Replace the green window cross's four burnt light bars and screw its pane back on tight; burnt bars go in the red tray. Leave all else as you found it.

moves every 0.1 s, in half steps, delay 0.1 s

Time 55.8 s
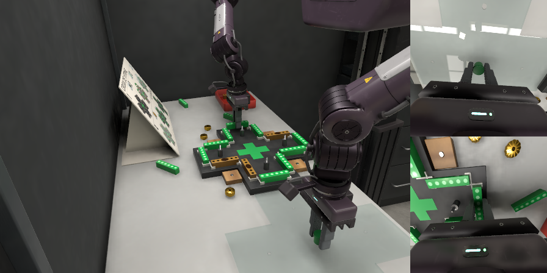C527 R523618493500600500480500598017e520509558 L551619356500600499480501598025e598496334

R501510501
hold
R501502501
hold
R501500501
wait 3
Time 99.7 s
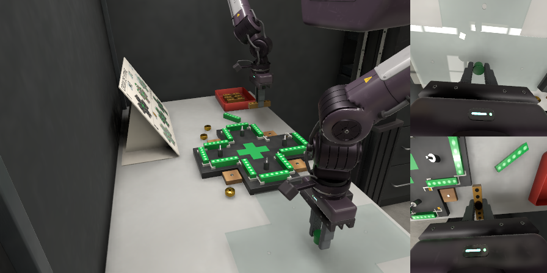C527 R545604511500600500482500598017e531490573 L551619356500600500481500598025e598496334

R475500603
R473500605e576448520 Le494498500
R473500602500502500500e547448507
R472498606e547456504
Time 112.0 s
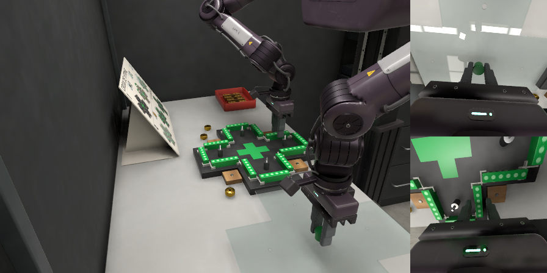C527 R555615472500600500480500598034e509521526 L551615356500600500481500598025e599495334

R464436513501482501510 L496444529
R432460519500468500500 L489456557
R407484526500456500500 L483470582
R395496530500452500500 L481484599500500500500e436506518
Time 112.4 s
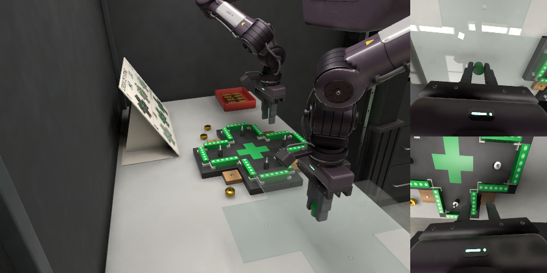C527 R544604475500600500462500593034e505512532 L549605365500600499480500598025e600491333

R395500530500452500500 L479494605
R397500528500450500500 L482496604
R398498527500450500500 L482496602
R399498525499450501500e504464522 L482496602
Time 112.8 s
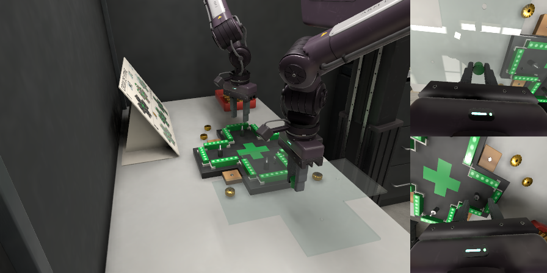C527 R521604481500600500431500573044e507501544 L544604387500600499480501598025e586494338

R398500527499450501500 L483496603
R398500527500452500500 L482496604
R409512523500456500500 L480496603
R437540516500468500500 L482496602e433520569
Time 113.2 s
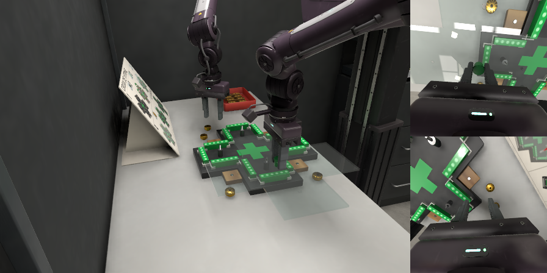C527 R498604487500600500410500543044e508495548 L540605410500600499480501598025e569500349

R465560509501482501500 L481494599e436514574
R489556503500492503500 L483496600
R500540500 L483496600
R504524501 L484494601
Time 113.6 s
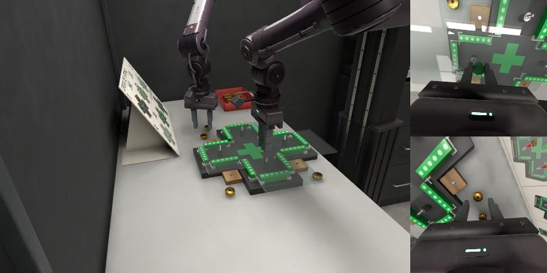C527 R491616489500600500405500531044e506498544 L535605432500600499480501598025e555504366

R504510498 L485494594503500500500
L486496579
R504500498 L490498553
L497502524
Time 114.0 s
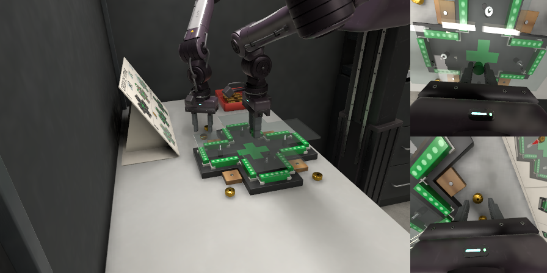C527 R491619489500600500405500532044e506500543 L532605451501600500480500598025e548508383

L500502503
L504502496
L503502497
L503500500
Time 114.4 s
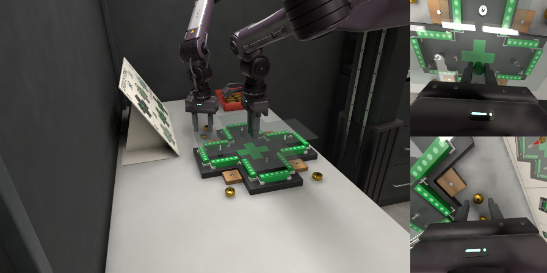C527 R491619488500600500405500532044e506500543 L531606453500600501480500598025e547509386

L503498500499500501500
hold
hold
hold
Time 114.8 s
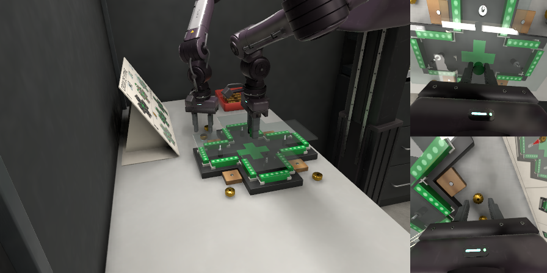C527 R491619489500600500405500532044e506500543 L531606453500600500480500598025e547510387

hold
R503496497 L504494498
R503496494
L503496497
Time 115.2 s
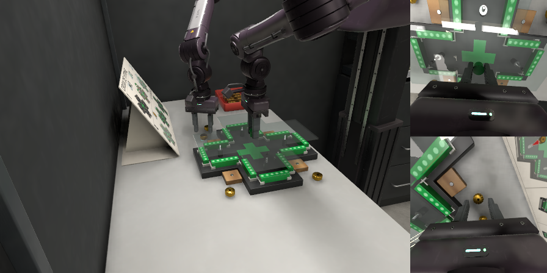C527 R491619488500600500405500532044e506500543 L531606453500600500480500598025e547510386

hold
hold
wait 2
L503498500
L503502500
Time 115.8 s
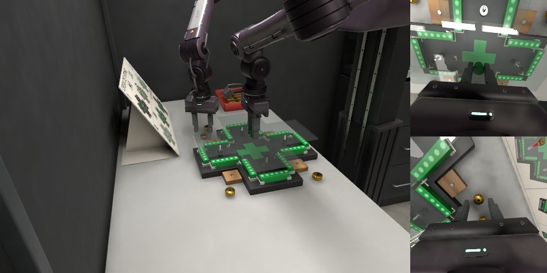C527 R491619488500600500405500532044e506500543 L531606453500600500480500598025e547510386

L504504498
L504506498
L503508500
L503506500
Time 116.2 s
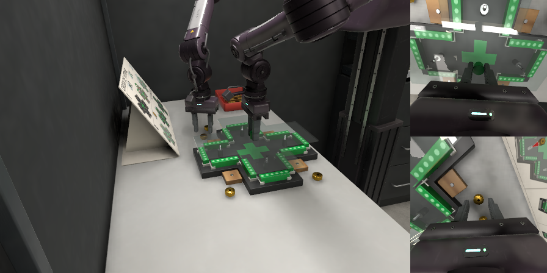C527 R491619488500600500405500532044e506500543 L532609452500600500480500598025e547510387

L503506500
L501506499
L501506499
L504508498
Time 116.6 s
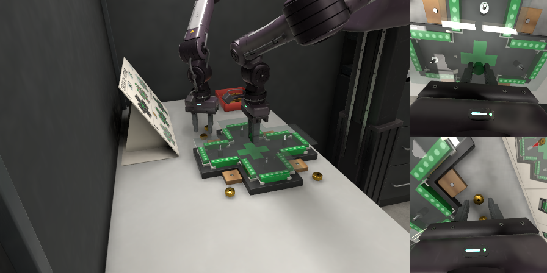C527 R491619488500600500405500532044e506500543 L531611453500600500480500598025e548512387

L504508498
hold
hold
L503496500
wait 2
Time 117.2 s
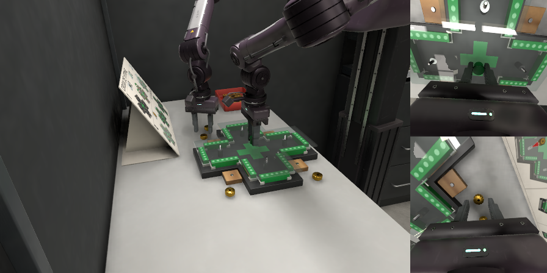C527 R491619488500600500405500532044e506500543 L531613453500600500480500598025e548513388

hold
L501500499500500500515
hold
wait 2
L504498498
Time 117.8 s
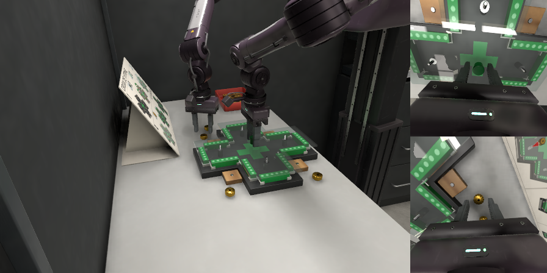C527 R491619488500600500405500532044e506500543 L531613453500600500480500598040e548513388

hold
L503490497
L500468494500496500500
L493454478500486500504
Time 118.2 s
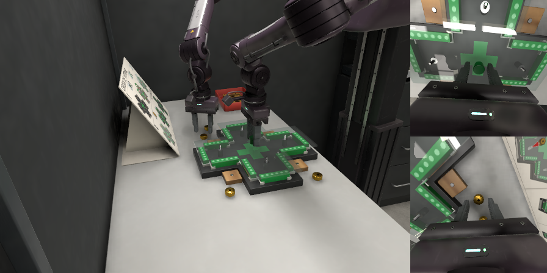C527 R491619488500600500405500532044e506500543 L531611452500600500480500598040e548512387

L477460445500466500500
L463476416500450500500
L456488402500442500500
L455496401500438500500
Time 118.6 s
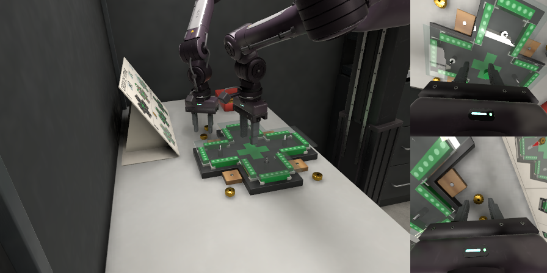C527 R491619488500600500405500532044e506500543 L525604439500600500453500588044e550509377

L456500402500438500500e526490450
L456500402500440500500
L455498401500438500500
L460510410500444500500
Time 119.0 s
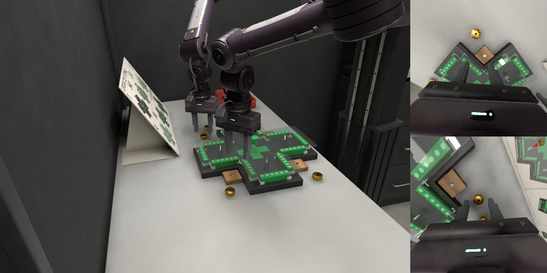C527 R491619488500600500405500532044e506500543 L514604417500600500417500556044e556507365

L472540432500460500500
L485558460500476500500
L496556483499490501500
L500542497499498501500
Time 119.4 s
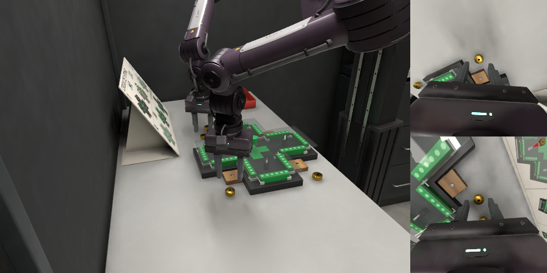C527 R491619488500600500405500532044e506500543 L508613404501600500405501532044e560510363

L503528503
L503514500
hold
hold
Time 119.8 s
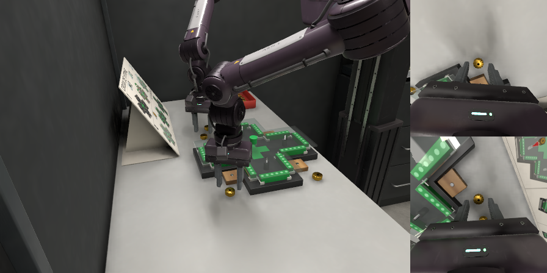C527 R491619488500600500405500532044e506500543 L508619405501600500405501532044e560513365

R504512498 L503510500
R503524500 L503524500
R503528500 L506528500
R503526500 L504524498
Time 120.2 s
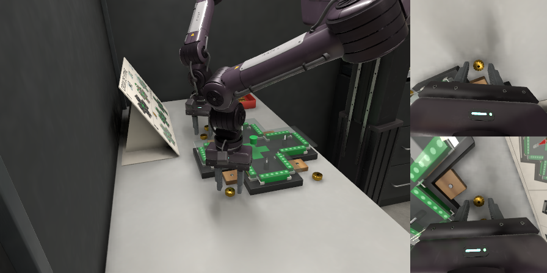C527 R491622488500600500405500532044e506502542 L508622405501600500405501532044e560515366

R503514500 L504516498
R503502500500500500500
hold
R503498500500500500470 L503498500500500500470
hold
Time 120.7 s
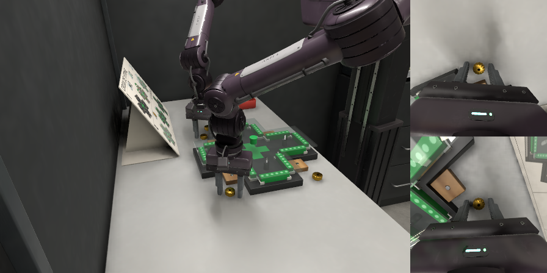C527 R491625488500600500405500532044e506503540 L508625405500600500405501532044e560517367

R501498499
hold
hold
hold
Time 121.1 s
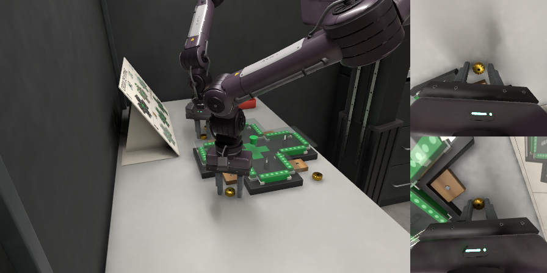C527 R491625488500600500405500532026e506504540 L508625405501600500405501532036e560517368

hold
hold
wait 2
R503478500 L503472500
R504456498 L503446500501498501500
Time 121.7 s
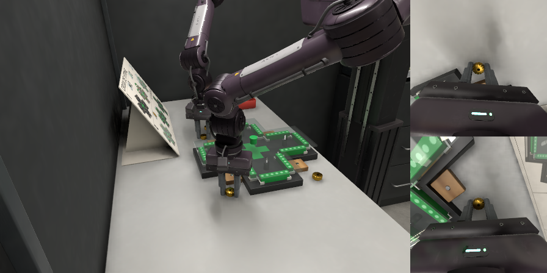C527 R491625488500600500405500532026e506504540 L509625405501600500405501532026e560517368

R507436498500498500500 L509426502500490500500
R513430498500492500500 L520424510500476500500e503470476
R534436492500470500500 L537442525500446500500
R560452487501448499500 L553466537500420500500
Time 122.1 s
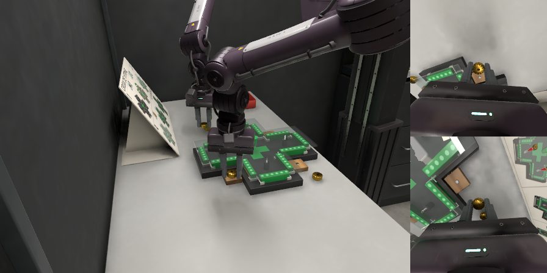C527 R493611487500600499404500526026e507498545 L511609406500600500402500518026e561511362

R578474481501430501500e491486489 L562486542500406500500e514518496
R589492478500420500500e487494478 L562496542500404500500e504508501
R595500478500418500500e486502471 L560500543501404499500e499504504
R591500479500420500500 L562500545501404499500e495500506
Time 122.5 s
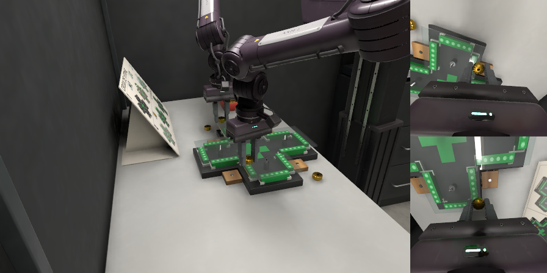C527 R510607483500600500404500472026e506494545 L524607416500600500413499450026e564513359

R577498483500432500500 L560498543501404499500e491496508
R560500487501448499500 L556498539500410500500e492500509
R535502491501470499500 L538502526500440500500
R514504496500488500500 L521504513501470499500
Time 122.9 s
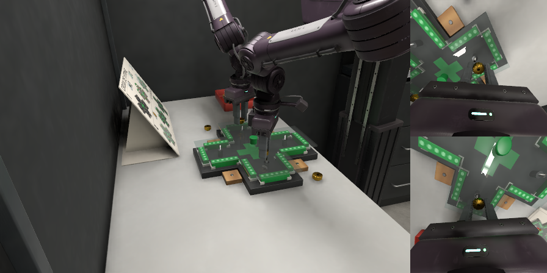C527 R525607480500600500427500432026e503495538 L536607425500600500463500407026e563513361

R506504500 L509506505501488499500
R503504500 L504506501500496500500
R503502500500500500500
hold
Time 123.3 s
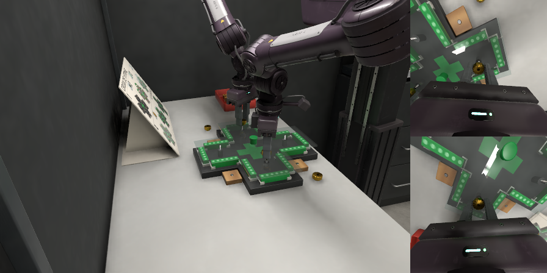C527 R526608480500600500429500430026e503496537 L537608426500600500472500404026e564515361

hold
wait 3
R501500501
hold
hold
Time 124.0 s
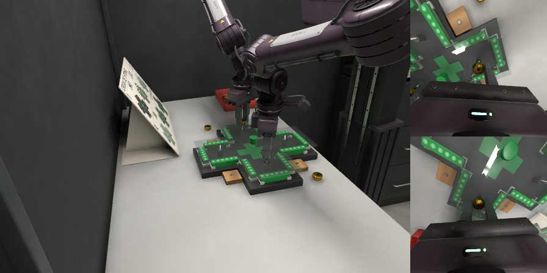C527 R526608480500600500429500430026e503496537 L537608426500600500472500404026e564515361

hold
R501500499 L503502500
R501504499 L503506500
R501508499 L503508500
R503510500 L501508499
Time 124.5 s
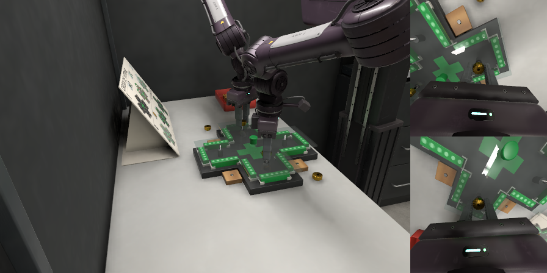C527 R526609480500600500429500430026e503497537 L537609426500600500471500404026e564516362

R503510500 L501510499
R503508500500508500500 L500512500500506500500
R503504500500546500500 L500506500500544500500
R503500500500586500500 L500500500501586501500e480474504
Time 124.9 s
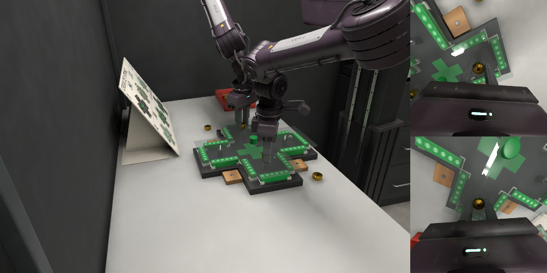C527 R526611480500600500424500435026e503498536 L537611426501600500465500406026e564517362

R503500500500606500500 L500500500500606503500
R503500500500602500500 L500500503501602501500
R503500500500564500500 L500500503500564500500
hold
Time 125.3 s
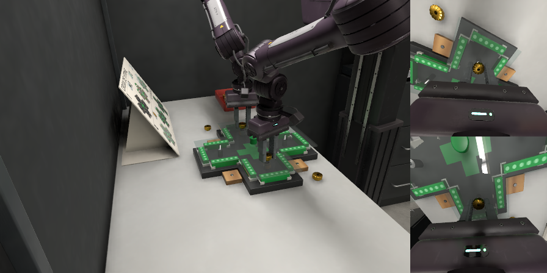C527 R526611480500600500400500501026e505502540 L537612425501600500412500452026e560511363

L500500503501504501500
R503500500500500500500
hold
L503498500500500500500
hold
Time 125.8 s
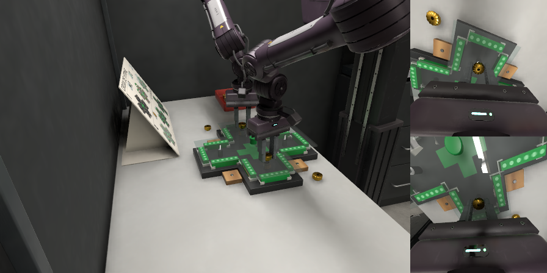C527 R526611480500600500400500505026e506503540 L537612425501600500410500456026e559510363

hold
hold
R503500500500500500511 L501498501500500500511
hold
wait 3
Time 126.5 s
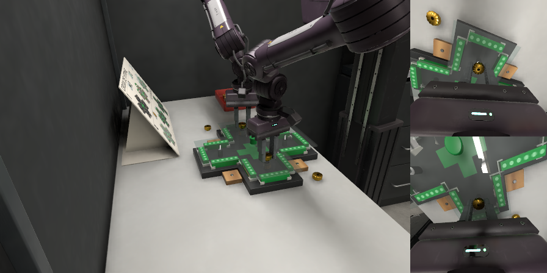C527 R526611480500600500400500505031e506503540 L537611425501600500410500456031e559510363

hold
R501500501
R502500513500488500500 L496500510501488501500
R503498527500472500500 L490500526501472501500
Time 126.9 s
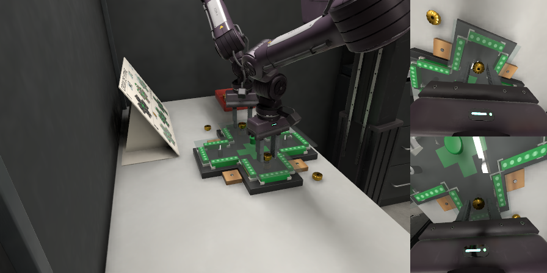C527 R526612480500600500400500504037e506503541 L537611426501600500411500455037e559510363

R509498532499464501500 L495500536500464500500
R521500527499464501500 L506500535500464500500
R528500520500464500500 L516500527499464501500
R527498508500466500500 L522500517500466500500
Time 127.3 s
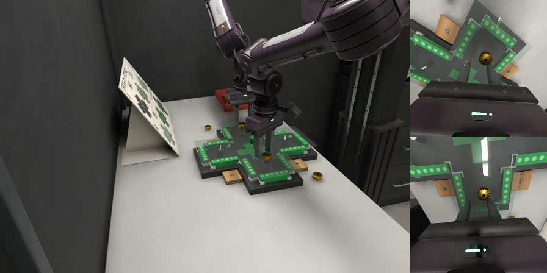C527 R529612487500600499403500477037e508501546 L536612433500600500426500433037e558514368

R527498497501476501500 L522498509500478500500
R525498490 L527500500500490500500
R526498477 L532500488
R521498465499500499500 L534500477
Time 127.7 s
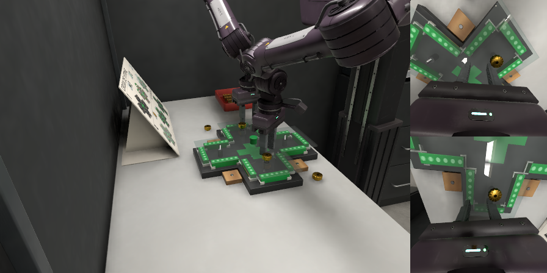C527 R533612487500600501407500464037e507501545 L540612436500600500436500423037e559517369

R513498458 L529500470
R505498461 L522500469
R495500469 L510500471e508488483
R484500475 L498500472
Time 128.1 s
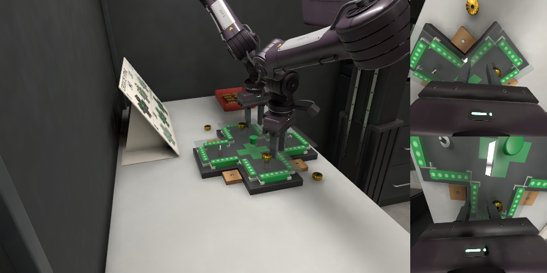C527 R537612480501600500407501464036e505504538 L546612431500600501436500423037e563517364

R473500482 L487500472
R465500488 L477500474
R467500500 L475500486
R471500514 L472500499
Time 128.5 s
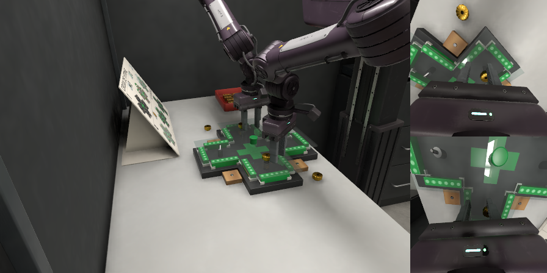C527 R532612476501600499407501463037e504504535 L544612425500600500436500423037e564515361

R479500529 L471498514
R487500539 L475498525500502500500
R495498541 L479498529
R502498537 L485498529
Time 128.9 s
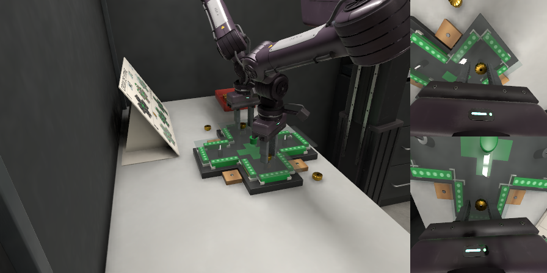C527 R527612481500600499407500463038e505502540 L537612427501600499436500423038e562515363

R513498530 L497496530
R524498524 L513496530
R535498518 L526496528
R541498508e497502495 L534498522
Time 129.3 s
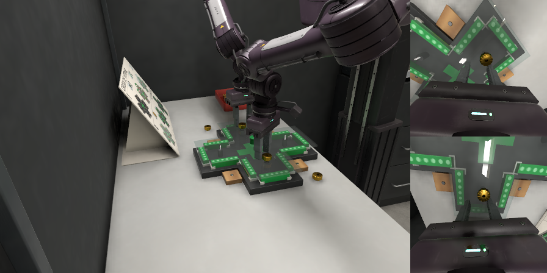C527 R528612487499600500407499464038e508501546 L535612433500600500436500423038e559516368

R535498494 L533498508
R524498482 L529498491
R517500469 L527500479
R512500463 L528500472
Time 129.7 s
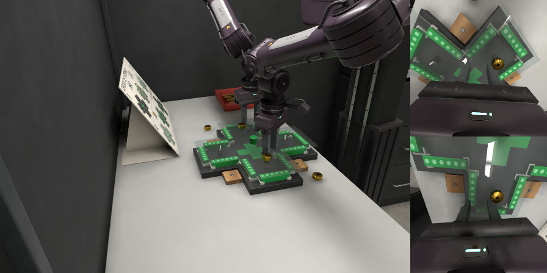C527 R535612486500600500407500464037e507502544 L542612435500600500436500424037e560518368

R506500463 L524500470e510490480
R500500467 L514500472
R487498472 L501500472
R476498479 L490500469
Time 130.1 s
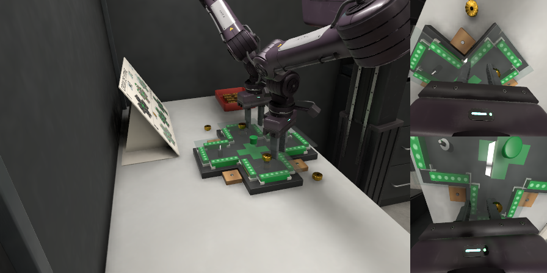C527 R537612480501600500407501464036e505504537 L546612430501600501436501424037e563516363

R467500486 L480500471
R466500496 L475500480
R469500510 L473500494
R477500525 L472498510
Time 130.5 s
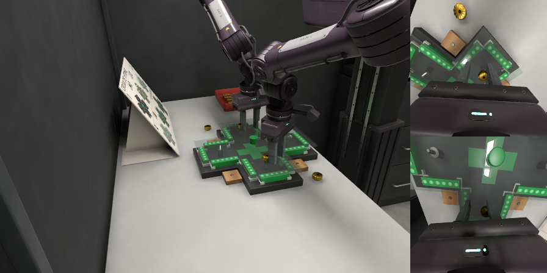C527 R531612476501600499407500463037e504504535 L543612425501600500436501423037e564515361

R485500538 L474498523
R492500541 L476498530
R499498537 L485498529
R509498532 L493498529
